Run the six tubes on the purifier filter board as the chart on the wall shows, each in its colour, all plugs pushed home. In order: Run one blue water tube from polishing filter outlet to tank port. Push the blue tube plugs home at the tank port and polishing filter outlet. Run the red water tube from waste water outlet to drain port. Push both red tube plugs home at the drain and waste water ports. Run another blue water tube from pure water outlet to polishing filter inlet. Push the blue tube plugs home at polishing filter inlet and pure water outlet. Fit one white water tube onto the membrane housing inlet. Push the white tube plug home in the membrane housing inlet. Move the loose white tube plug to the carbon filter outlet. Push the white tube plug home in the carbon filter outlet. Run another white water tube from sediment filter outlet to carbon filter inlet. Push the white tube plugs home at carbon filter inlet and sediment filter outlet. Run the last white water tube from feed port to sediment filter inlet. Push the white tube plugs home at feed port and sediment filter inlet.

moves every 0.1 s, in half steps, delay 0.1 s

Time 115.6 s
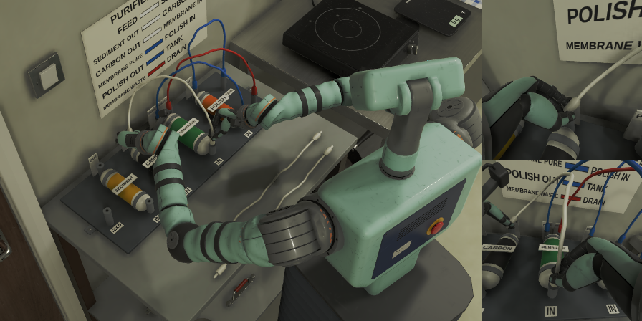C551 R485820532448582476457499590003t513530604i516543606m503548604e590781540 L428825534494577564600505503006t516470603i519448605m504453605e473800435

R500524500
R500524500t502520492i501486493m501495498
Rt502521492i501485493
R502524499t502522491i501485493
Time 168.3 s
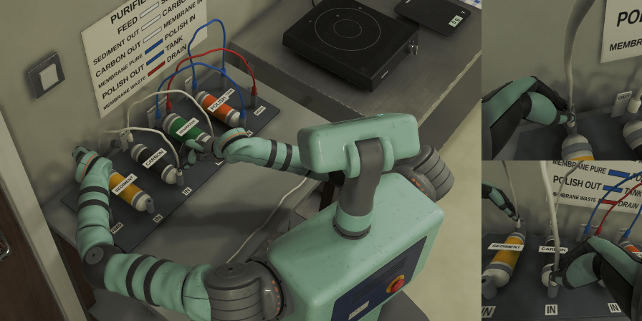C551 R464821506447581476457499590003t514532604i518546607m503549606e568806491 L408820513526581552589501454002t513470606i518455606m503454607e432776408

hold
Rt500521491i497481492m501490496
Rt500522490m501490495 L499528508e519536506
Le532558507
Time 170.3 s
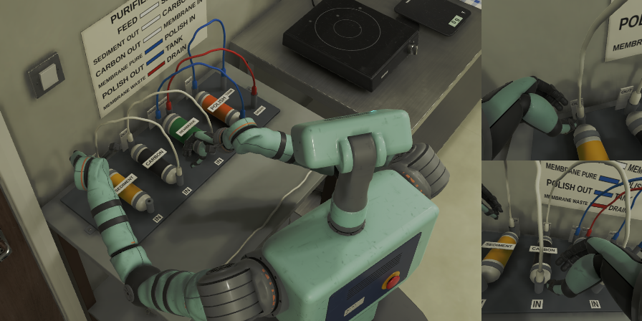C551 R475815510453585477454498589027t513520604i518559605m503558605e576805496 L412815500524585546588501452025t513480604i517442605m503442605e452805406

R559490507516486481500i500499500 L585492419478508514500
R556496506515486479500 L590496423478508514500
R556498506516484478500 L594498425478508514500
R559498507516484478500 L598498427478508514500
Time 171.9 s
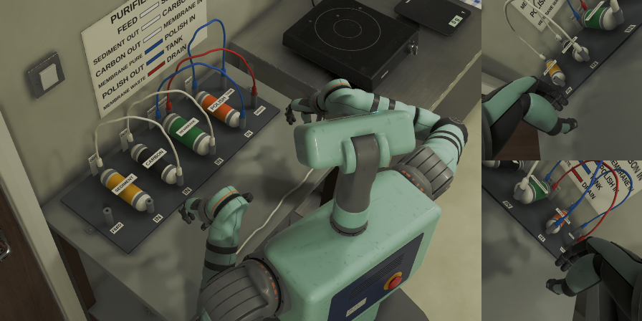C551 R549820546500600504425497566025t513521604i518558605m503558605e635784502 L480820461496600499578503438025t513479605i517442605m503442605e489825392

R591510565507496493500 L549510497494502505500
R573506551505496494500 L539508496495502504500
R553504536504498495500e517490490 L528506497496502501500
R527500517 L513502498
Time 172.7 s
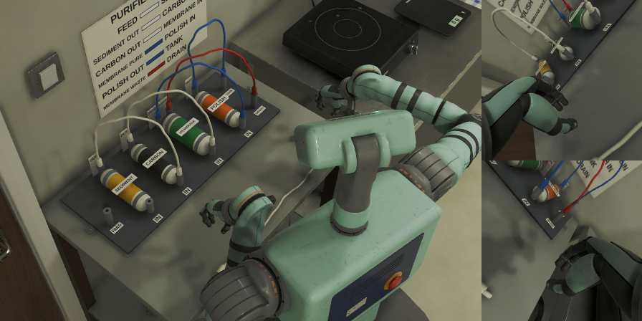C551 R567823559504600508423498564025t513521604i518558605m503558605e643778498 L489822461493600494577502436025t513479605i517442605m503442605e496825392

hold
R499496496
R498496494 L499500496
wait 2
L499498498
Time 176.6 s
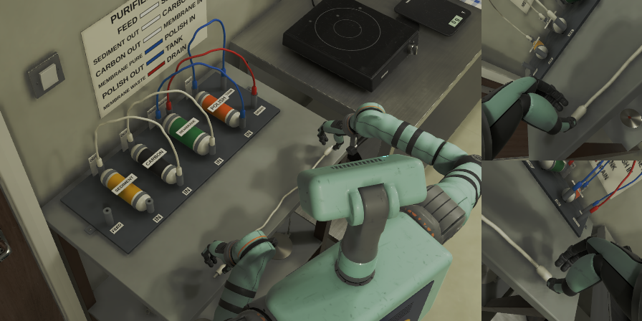C551 R568840538504600508422498563021t513523604i518556605m503558605e638788472 L491840442493600494578501438020t513476604i517443605m503443605e484824367

R498518494t500499500i500501500m500501500 L500520500t500500499i500499500m500500501
R500508497t500504499i500498500m500499500 Lt500496499i500502500m500502500
Rt500498501i500500501m500498501 L500500497t500503501m500501500
Rt500501500i500499500m500499500 Lt500502501i501499501
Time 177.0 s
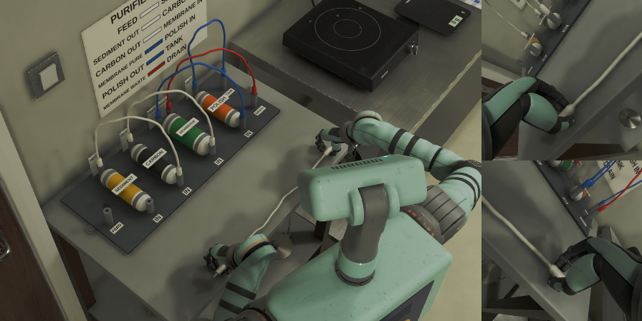C551 R568843538504600509422498562018t513525604i518555605m503557605e637789471 L491843442493600494579502438017t513474604i517444605m504444605e483824366

Rt500506499i500495499m500497499 Lt500498499i500503499m500502499
R500500497t501511497i500492498m500496498 Lt501492498i500506499m500504499
Lt501489497i500508498m500505499
hold
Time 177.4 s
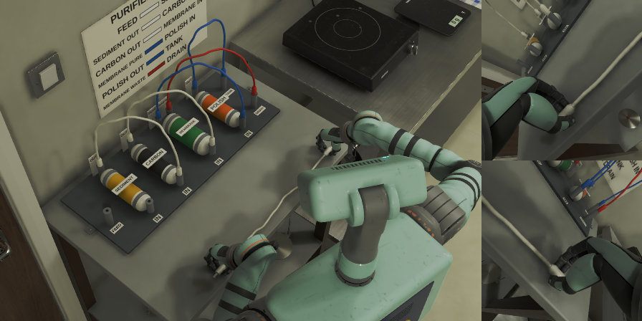C551 R568843538504600509422498562012t513529603i518552605m503554604e637789471 L491844442493600494579502438012t513471603i517446605m503446605e483824366

Rt501508498i500494498 Lm500504499
Rm500498500
Li500506499
R500496497 L500496497502500499500
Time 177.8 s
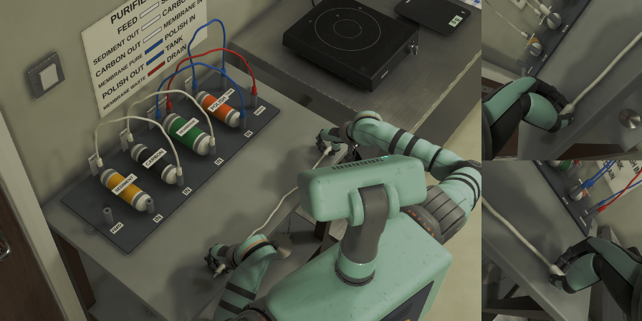C551 R567843538504600509422498562011t513529603i518552605m503553604e637789471 L491844442493600494579502438011t513471603i518447605m503447605e483824366

R499480496495502504500 L502480499506500498500
R495458494491504511500t501508497i499493498m501497499 L500460503513498493500
R486438488483508524500 L488440504526496484500t500491498i499506498m500504499e484498494
R481428484476512535500 L474430502536494479500e458494483
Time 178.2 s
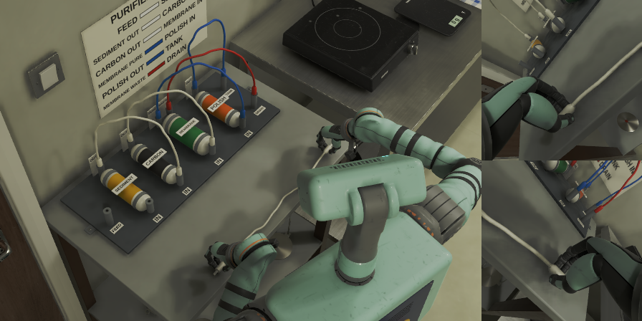C551 R566838537498600503423496564011t513529603i518552605m504553605e640786472 L491838444497600501579503439011t513471603i518448605m503447605e482824365

R477432482474514539500 L458434500541492478500e443490472
R474442484472514540500 L452444502542492477500t501490497i500507498m500505499e435484461
R469452485470512541500 L448452503544492476500e431478451
R467456482470512541500 L444458504542492477500e430474444
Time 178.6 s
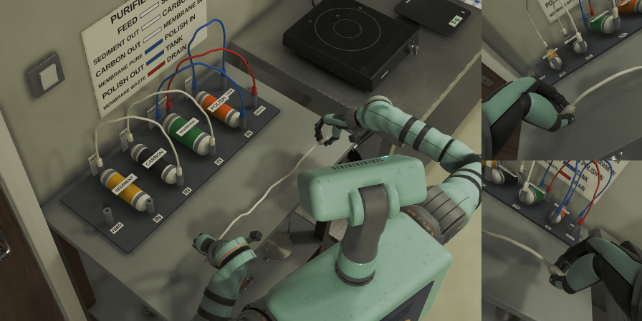C551 R560824533468594485433489573011t513529603i517552605m504553604e641784471 L483824445514594532583506445010t513471604i517448605m503448605e468821357

R461460476472514540500 L440462506542492477500e437470440
R456462473472514540500 L437464508544492476500e447470437
R449464470472514540500 L435466510544492476500e461472439
R443470465472514540500 L432468512542494477500
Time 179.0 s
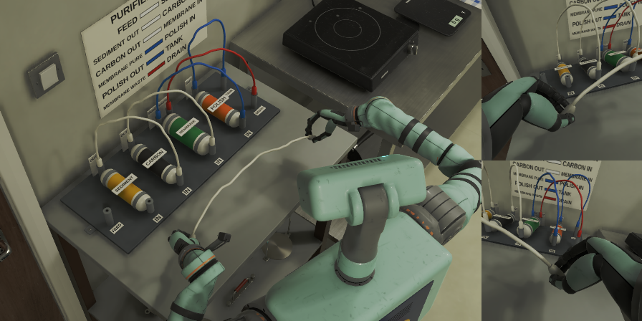C551 R550816528440574471445487582011t513529603i517552605m504553604e640789469 L470816449527575561588507453010t513471604i517448605m503448606e456815344

R428472458472514540500 L430472519544494478500
R417476454472512540500 L429476524544492478500
R408482451477512536500e454556484 L432482529539492479500
R401486448479510532500e444558484 L438488530535494480500t500489496
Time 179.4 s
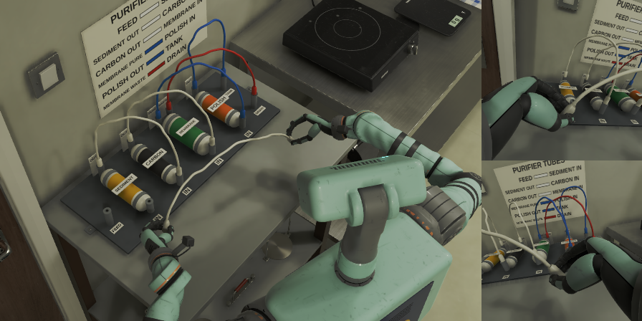C551 R533810519418546465457491590011t513529603i517552605m504553604e633799465 L454810454534547582591506459010t513471604i517448605m503448606e454812338

R399488445481508528500e436558482 L443490531532494482500
R399492445483508524500e422562475 L446492531527494486500
R398492448485508521500e407564463 L451494531523496488500
R396494452487506517500e395560457 L452494530520496490500
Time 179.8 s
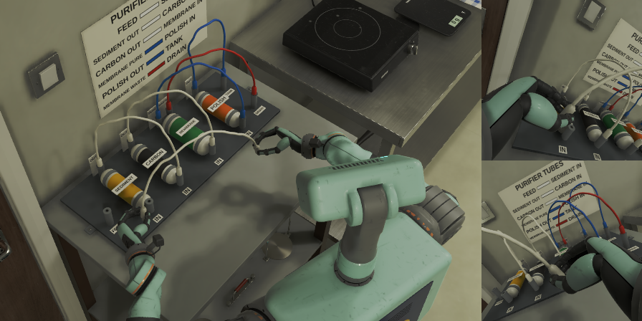C551 R510807508409523466464496593011t513529603i517552605m504553604e616813460 L442807462535524591593502463010t513471604i517448605m503448606e455814343

R396494454492504513500 L455496527514496492500
R394496456494504509500 L459496525508496494500
R394496458495504506500 L462496522506498495500
R395498460498502504500e408502485 L464498521506498498500
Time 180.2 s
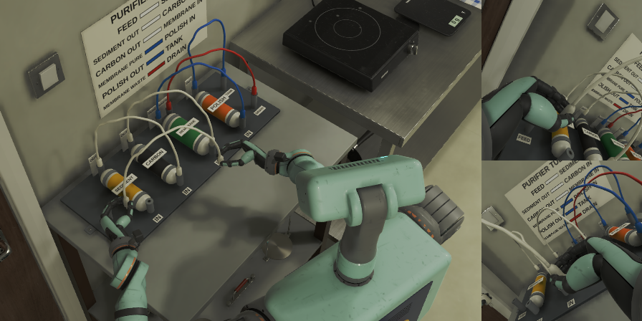C551 R486806498406513468467499595011t513529603i517552605m504553604e592821451 L431807468534513593594500466010t513471604i517448605m503448606e453813349

R395500460500502503500t502509498m499497499e416490496 L464498521504498499500
R396502462500502503500 L465500523
R395506464498502501500 L465506520502500499500
R398512468e412474487 L464510516
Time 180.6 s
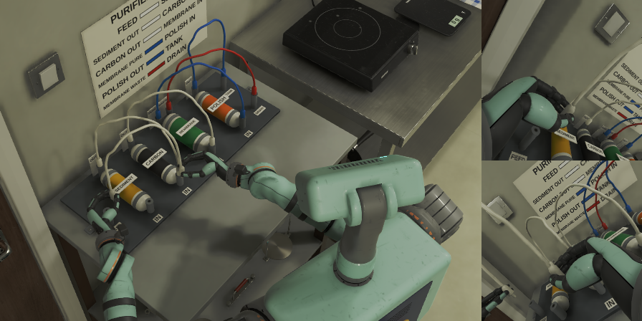C551 R462807490406509469468499595011t513529604i517552605m503552604e572818447 L423807474534509594594501466010t513471604i517448605m503448606e449810355

R418518475500500500500e436472507 L471514511
R447518484e457476512 L481514508t500489497m501505498
R475510493e477486506 L494506505
Re492494503 L503498500
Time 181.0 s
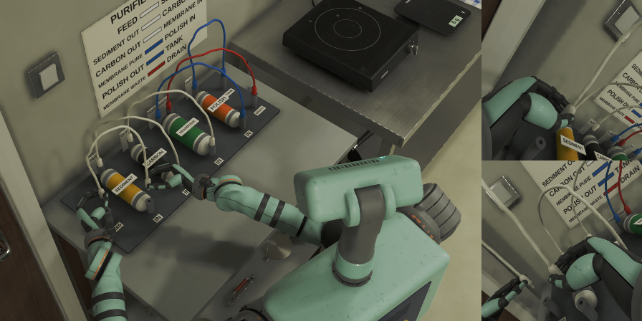C551 R445811484406509468468500595011t513529604i517552605m503552604e561814448 L417811476534509594594500466010t513471604i517448605m503448606e447808358

hold
L503496498
Rt501510497i500493498
hold
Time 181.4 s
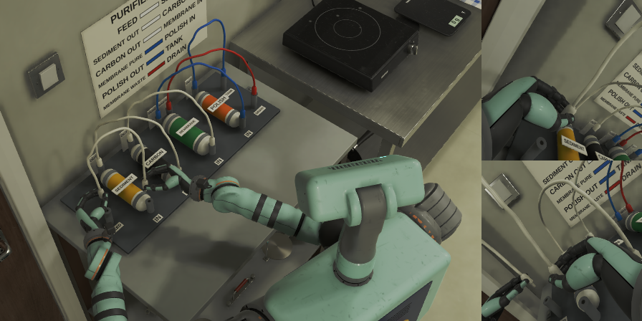C551 R445811485405509469468500595011t513529604i517552605m503552604e561814448 L417811476534509594594500466010t513471604i517448605m504448606e447808357

R504498502 L503496500
R505496504 L506494501
R505496504 L506494501
hold
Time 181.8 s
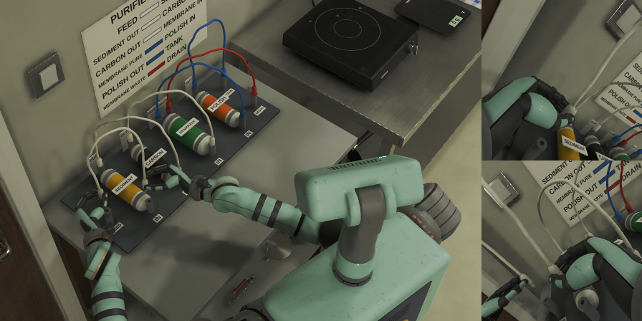C551 R445811485406509469468500595011t513529604i517552605m503552604e562813449 L417811476534509594594500466010t513471604i517448605m504448606e447808358

hold
R506518495502500496500 L506518498497500502500
R507538493506502491500e506502501 L508538494495500506500
R505542494504502492500t500510497 L508542494
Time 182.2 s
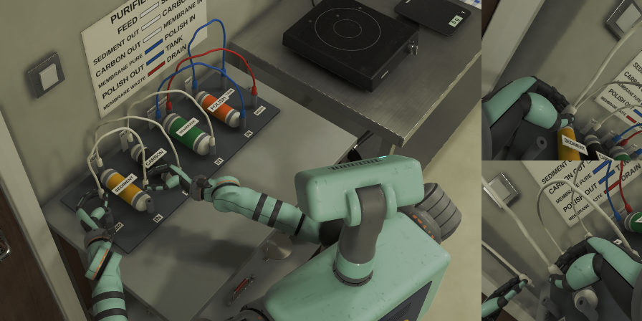C551 R445814485406512469469499595011t513529604i517552605m503552604e562814449 L417814476534511594594501466010t513471604i517448605m504448606e448809358

R505534496502500496500 L506536498497500502500
R505522496 L504524499
R504512499 L504512499
R502504499 L503506498
